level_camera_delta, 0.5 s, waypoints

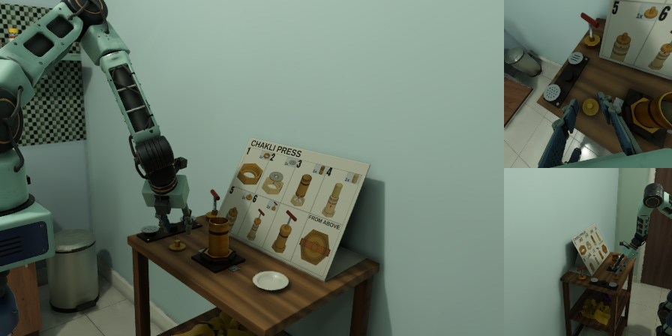R -183 432 1022, 6 82 57, 100 -1 -10, 46. Base. Camera 501, 1 25 97, 100 -4 0

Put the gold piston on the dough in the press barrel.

R498529502500500500480
